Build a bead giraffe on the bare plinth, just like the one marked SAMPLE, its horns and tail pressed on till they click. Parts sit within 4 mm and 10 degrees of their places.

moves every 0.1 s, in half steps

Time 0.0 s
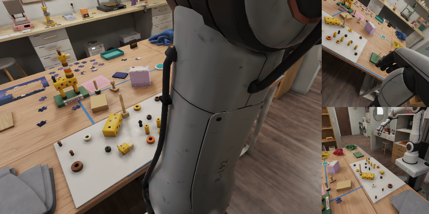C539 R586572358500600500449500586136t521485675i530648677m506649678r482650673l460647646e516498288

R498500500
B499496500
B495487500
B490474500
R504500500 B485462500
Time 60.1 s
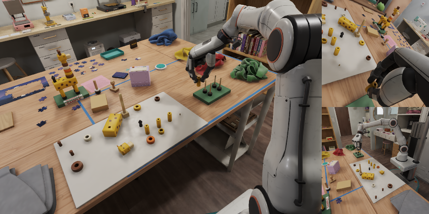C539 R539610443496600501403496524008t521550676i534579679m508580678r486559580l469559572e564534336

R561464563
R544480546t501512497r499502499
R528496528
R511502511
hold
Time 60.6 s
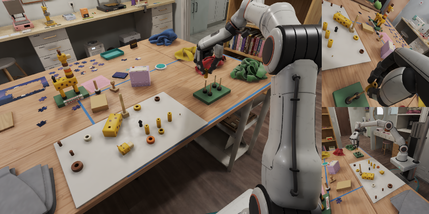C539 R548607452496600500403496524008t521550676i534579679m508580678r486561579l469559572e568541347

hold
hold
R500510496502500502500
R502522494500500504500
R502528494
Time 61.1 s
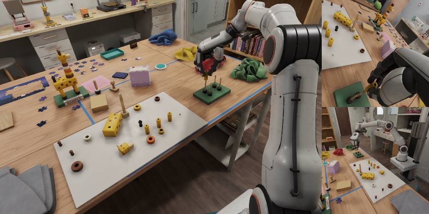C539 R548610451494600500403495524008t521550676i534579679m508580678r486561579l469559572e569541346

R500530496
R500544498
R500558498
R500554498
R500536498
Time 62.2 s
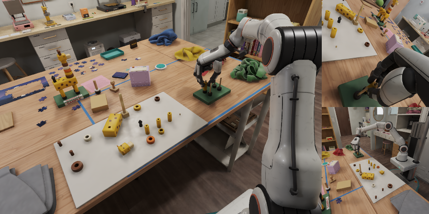C539 R548624451494600500403495524009t521549676i534579678m508580678r486561579l469559572e569542348

Rt500499500i500501500m500501500
Rt500499500i500502500m500502500
Rt500498500i500503500m500503500
Rt500497500i500503500m500503500
Rt501493500i500510500m500508500r500498505l501498505
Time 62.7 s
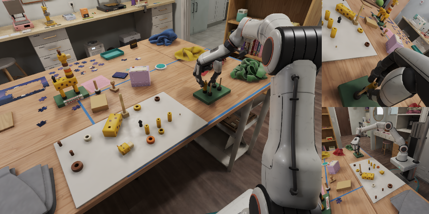C539 R548624451494600500403495524016t520546677i534583679m508584678r486561579l469559572e569542348

Rt501495500l500498504
Rt501498500i500506500r500498510l501498508
Rr500499507l500499505
R500490498r500500505l501500503
R500474498r500500503l501500502
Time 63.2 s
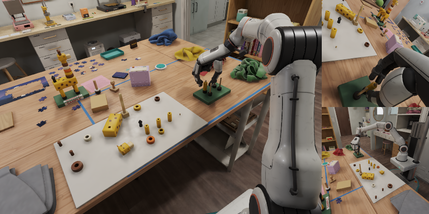C539 R548623451494600500403495524027t522542677i534591679m509590678r486558590l469556581e569542348

R494452494r500500503l501500502
R489432487500502500500l500500502
R472430472500508500500r500499502l500500502
R452446452500516500500
R435472437500520500500
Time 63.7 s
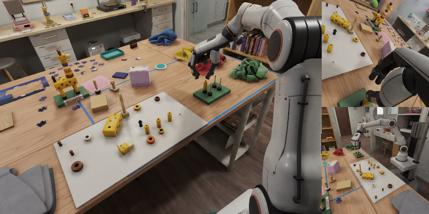C539 R540609444495600501405495532027t522542677i534591679m509590678r486557594l469556584e566535338

R431496430500522500500l501499501
R430512428500522500500
R429518430500522498500
R431520432500520498500
R431522430502520500500
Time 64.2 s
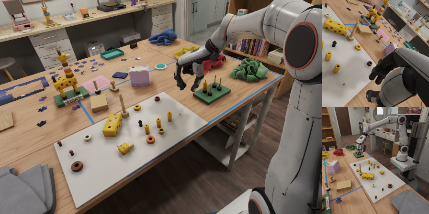C539 R521613425497600502414496551027t522542677i534591679m509590678r486557594l470555585e560525314

R429522430502522500500
R429522430500522500500
R431520432500520500500
R437520437500518500500
R450520450500514502500
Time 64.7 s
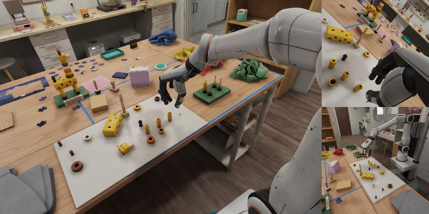C539 R503619407498600503425497567027t522542677i534591679m509590678r486557594l470555585e560522295

R468522469500510502500
R487518487
hold
R500502498
hold
hold
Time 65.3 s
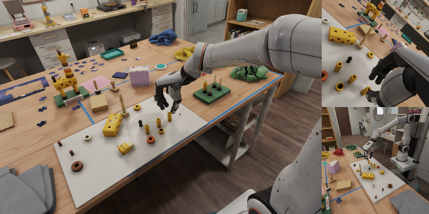C539 R500623404497600503427496569027t522542677i534591679m509590678r486557594l470555585e560522292

hold
hold
R502500500
hold
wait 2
R502516500
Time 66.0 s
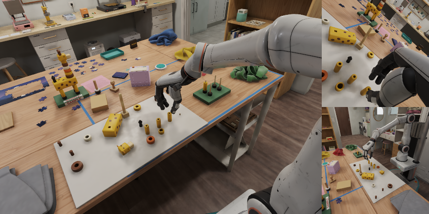C539 R501623405497600503427496569027t522542677i534591679m509590678r486557594l470555585e560522293

R504534500500502500500
R504540500
R502534500
R500522498
hold
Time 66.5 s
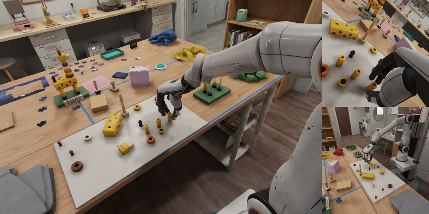C539 R501632405497600502428497569027t522542677i534591679m509590678r486557594l470555585e559522296

hold
hold
R502498500t500503500i500495500m500497500
Rt500505500i500493500m500495500
Rt500505500i499493499m500495500
Rt500505500i499493499m500495500
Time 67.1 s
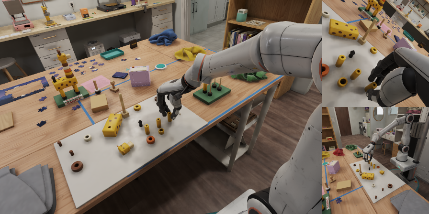C539 R501632405497600503428496569017t522547677i534584678m508586678r486557594l470555585e559522296

Rt500504500i500494500m500495500
Rt500505500m500495500
Rt499500500i500501500m500498500
Rt500505498i499498499m500498499r500500499l500500499
Rt501511497i499495498m500496498r500500496l500501497
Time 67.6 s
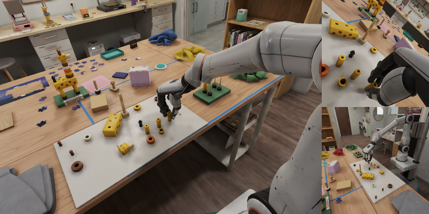C539 R501632405497600503428496569011t522549677i534581678m509582678r486557594l470555584e559522296

Rt501510497l501501496
R500498500t501510497i499494498r500500496l501501496
R500486500r500500496l501501496
R504474502r500500496
R519464516500506500500m500495497r500501496l500501497
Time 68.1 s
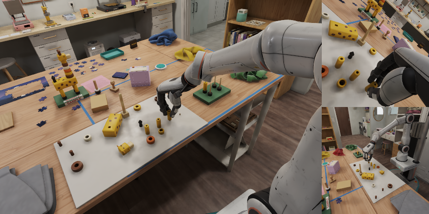C539 R501629405497600503428496569009t522551676i534580678m509582678r486557587l470557578e559522295

R539460535500514500500r500501496l500501497
R558458553500522500500t501510497m500495498r500501496l500501497
R571462564500526498500t501511497i498494498r500501496l500501497
R575466568500526498500t501512497i498493498m500494498l500501497
R577464570500528498500t501513496r499502498l500501498
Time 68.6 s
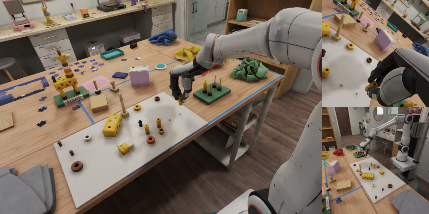C539 R516619420498600503443496582008t522551676i534580678m509581678r486558581l469559573e559522297

R578462572500528498500
R576464572500528498500r499502499
R575464570502528498500r500502499
R577464570502528498500
R577464568502528498500
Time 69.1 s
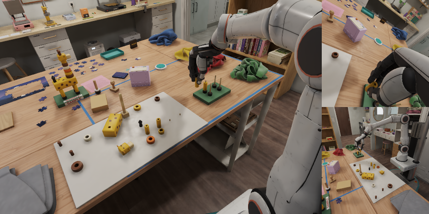C539 R537609439498600502466497594008t522551676i534580678m509581678r486561580l469559572e559524308

R577464570502528498500
R575462568502528498500
R573468568502526496500
R571484566502526496500
R562504557502524498500
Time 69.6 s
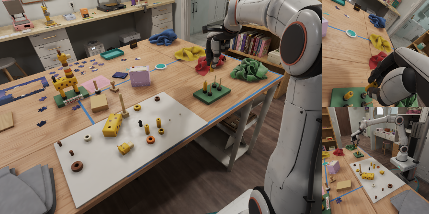C539 R555601457500600503489497599008t522551676i534580678m509581678r486561580l469559572e561527321

R537524535502514498500
R513534513
R500524500
hold
hold
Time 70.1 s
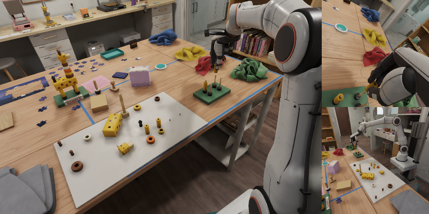C539 R562607463500600503497497600008t522551676i534580678m509581678r486561580l469559572e562529326

R500500498
hold
R501506492504500500500
R501514488508500499500
R503520488
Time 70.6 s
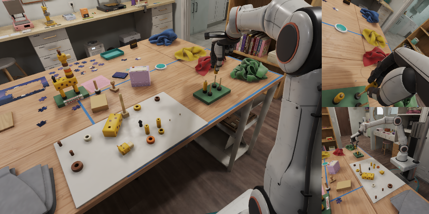C539 R562608462501600506497494600008t522551676i534580678m509581678r486561580l469559572e562528324

R500520494
R500526498
R500536498
R500548498
R500552498502502500500
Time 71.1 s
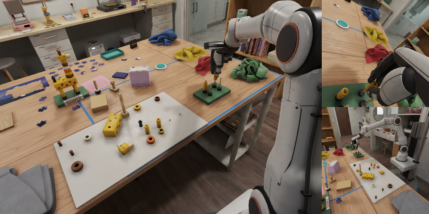C539 R562618462501600507497493600008t522551676i534580678m509581678r486561580l469559572e562528325

R500542498
R500528498
R500512498
hold
hold
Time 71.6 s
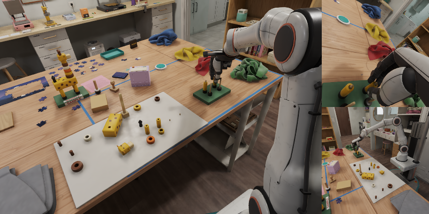C539 R562624462501600508498492600008t522551676i534580678m509581678r486561580l469559572e562529326

Rt501506499i499496499m500497499
Rt500499500i500499500m500499500
Ri500501500m500501500
Rt500499500i500502500m500502500
Rt500499500i500503500m500503500
Rt500498500i500503500m500503500
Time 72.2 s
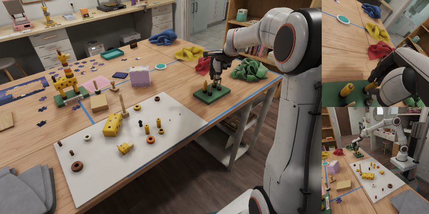C539 R562625462501600507498493600014t522548677i534583679m509584678r486561580l469559572e562529326

Rt500492500i500510500m500508500r500497504l501498504
Rt500494500i500508500m500506500r500495505l500498504
Rt500497500r500498508l501497508
Rr500499505l500499505
R500488498r500500504l500500504
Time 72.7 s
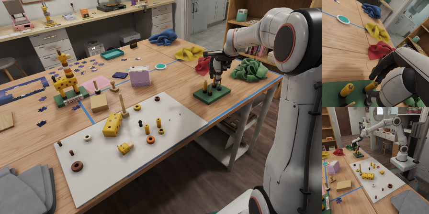C539 R562625462501600507498493600027t522542677i534591679m509590678r486557588l469556580e562529326

R500472498r500500503l501500502
R491452491r500500503l501500502
R476436478r500500503l501500502
R457440460498502500500r500500503l500500502
R438464443
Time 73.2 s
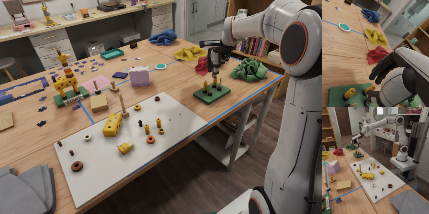C539 R556612456501600507499493600027t522542677i534591679m509590678r486557593l469556584e561526319

R423490432498504502500l500499501
R421506430498504502500
R419512429496504502500
R419512429
R419512429496502500500
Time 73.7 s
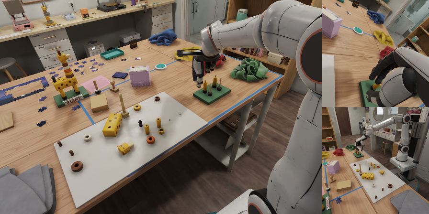C539 R535613437501600507503493600027t522542677i534591679m509590678r486557593l469555584e558523303

R419512429496504500500
R419514429496504502500
R420514427
R420514427496502502500
R419514429496504502500
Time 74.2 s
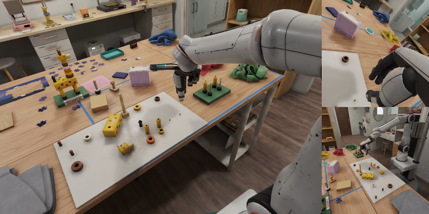C539 R513616418501600506507494600027t522542677i534591679m509590678r486557593l469555584e560522293

R421514431496504502500
R419514429496504502500
R421512430496502502500
R427512434496502502500
R440516447496502502500
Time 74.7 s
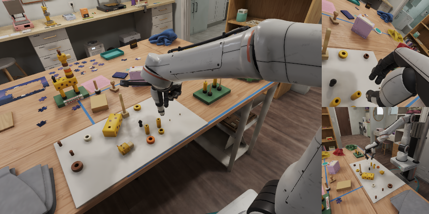C539 R495619401501600506510494599027t522542677i534591679m509590678r486557593l469555584e561522291

R463522467
R481522482496500502500
hold
R500502498
hold
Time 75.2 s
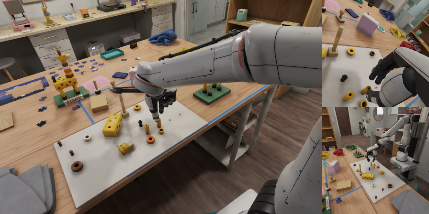C539 R489623396500600504511496599027t522542677i534591679m509590678r486557593l469555584e560522293

hold
R504516500
R504534502498500500500
R504542502
R502536500
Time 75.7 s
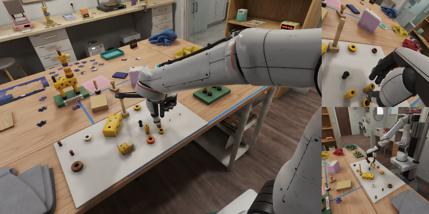C539 R490630396501600503511497599027t522542677i534591679m509590678r486557593l469555584e558522295

R502520498
hold
hold
hold
R500500500t500503500i500495500m500496500
Rt500505500i500493500m500494500
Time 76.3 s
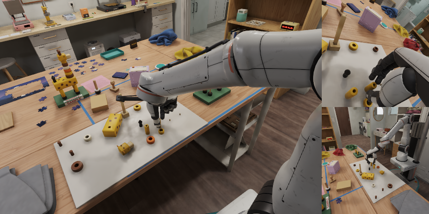C539 R490632396500600503511497599025t522543677i534590679m509589678r486557593l469555584e557522296

Rt500505500i500493500m500494500
Rt500505500i500492500m500494500
Rt500505500i500493500m500494500
Rt500502500i500495499m500494500
Rt500500499i499498498m500497499
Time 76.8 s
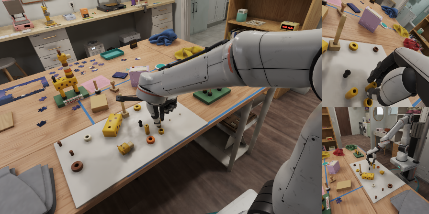C539 R490632396501600503511497599011t521548677i534580679m509580679r486557593l469555584e557522296

Rt501507498i499494498r500500499
Rt501514496i499493498m500497497r500500496l501501497
Rt501513497m500497498l501501496
R502496500i498493498r500500496
R502486500m499496499r500500496l501501496
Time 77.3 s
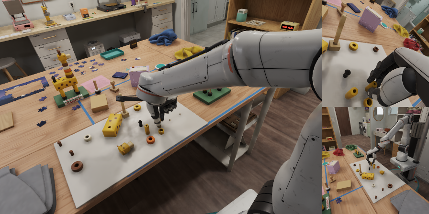C539 R490632396501600503511497599008t520550677i535579679m509580678r486557589l470556581e557522296

R504474500t502511497r500500496
R515456509500502502500i498492497r500501496l501501497
R530444522500506500500t503511497m500496498r500501496l500501497
R555450541500514500500t503512497r500501496l500501497
R576468556500518500500m500495498r499501496l500501497
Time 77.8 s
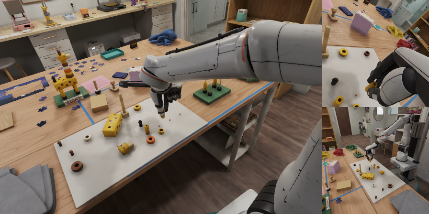C539 R496621401500600503516497599008t521550677i535579679m509579678r487558583l470558575e560522293

R585476563500520500500t503514496i498491497l500501497
R589476565500522498500r499502498
R589476565502522498500l500501499
R587476563502522498500r500502499
R589476565502522498500
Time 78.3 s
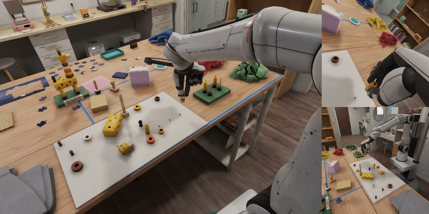C539 R519614419500600502535498594008t521550677i535579679m509579678r486560580l469560572e558522296

R587476563502520498500
R589476563502520496500
R585476563502522496500
R585476563502522498500
R587476565502520498500
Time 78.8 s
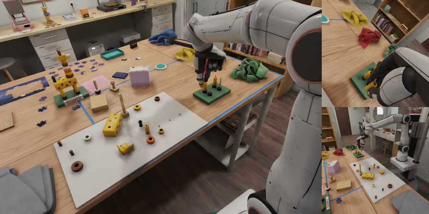C539 R542608437500600502552498585008t521550677i535579679m509579678r486560579l469560572e556524307

R589476565502520496500
R585478563502522496500
R582482559502520498500
R576488556502518498500
R549510536502512498500
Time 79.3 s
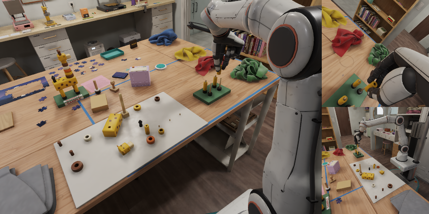C539 R565603454501600502567498574008t521550677i535579679m509579678r486560579l469560572e557528322

R523528516502506496500t504514496r499501500
R506522502
hold
R498498498
hold
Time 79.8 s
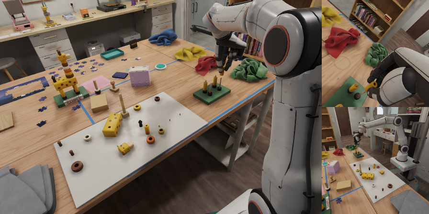C539 R568607456502600502569497572008t521550677i535579679m509579678r485561580l469560572e557529325

hold
hold
hold
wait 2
R498508494504500500500
R497520490
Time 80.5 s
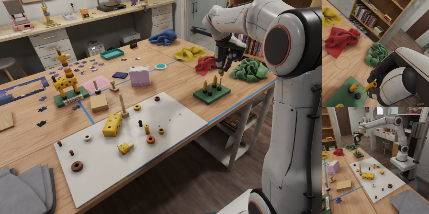C539 R568609455502600504569496572008t521550677i535579679m509579678r485561580l469560572e557528324

R499526490504500500500
R500528496
R500544498
R500560498i497490497
R500556498
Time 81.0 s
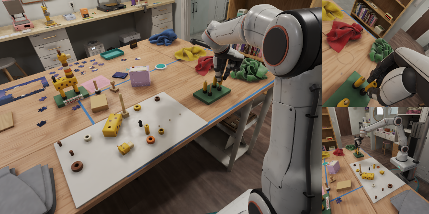C539 R568621455502600505569495572008t521550677i535579679m509579678r485561580l469560572e557529325

R500536498
R500516498
hold
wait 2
Rt503511497i498492497m500497498
Rt501504499i499497499m500499499
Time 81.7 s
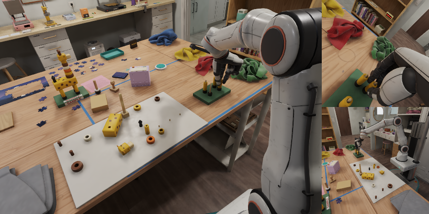C539 R568624455502600505569495572008t521550677i535579679m509579678r485561580l469560572e557529326

Rt500499500i500501500m500501500
Rt500499500i500501500m500501500
Rt500498500i500502500m500502500
Rt500498500i500502500m500503500
Rt500495500i500507500m500507500r500499502l500499502
Rt500493500i499510499m500509500r500498506l500500504
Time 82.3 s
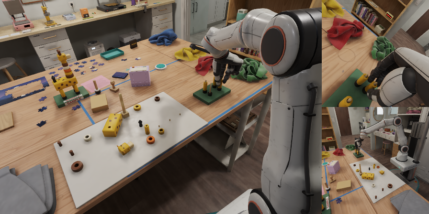C539 R568624455502600505569495572017t521545677i535584679m509584678r485560580l469560573e557529326

Rt501496500i499507499r500498505l500498505
Rt501499499r500498509l501497508
R500494498t500501500l502497505
R500480498t500501500r500499506l501498504
R496462496l501500502
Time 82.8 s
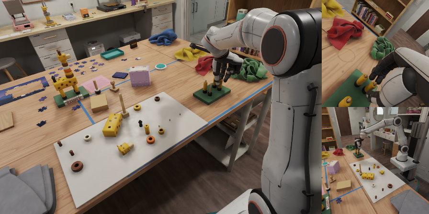C539 R568624455502600505569495572027t521542677i534591678m509590678r486557591l469556582e557529326

R483442485r500500502l500500502
R464432471l501500502
R439450455498500500500r500500501
R422480442
R415500437
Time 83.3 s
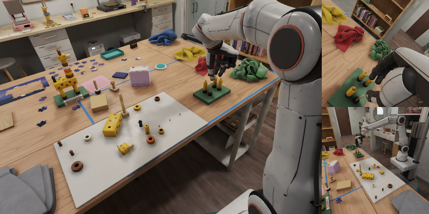C539 R558611448502600505569495572027t521542677i534591678m509590678r486557594l470555584e555526316

R413508435
R413512435
R415512435496500502500
R415512435
R413512435
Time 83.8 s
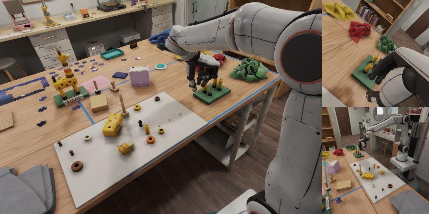C539 R532613428503600505569494572027t521542677i534591678m509590678r486557594l470555585e553524307

R415512435496500502500
R415512435
R415512435
R413514435
R415512437496500502500
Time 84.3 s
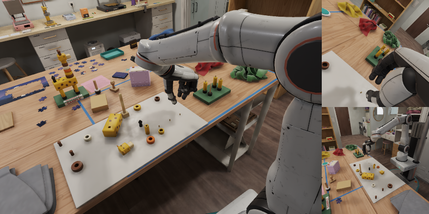C539 R511616412503600505569494572027t521542677i534591678m509590678r486557594l470555585e551523304

R413512435
R413512435496498502500
R415512435
R419512439496500502500
R424512444
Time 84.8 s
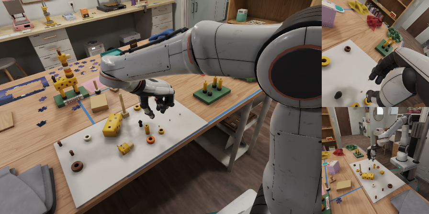C539 R486619393503600504569495572027t521542677i534591678m509590678r486557594l470555585e544525304

R449518462
R470522478
R489516489
hold
hold
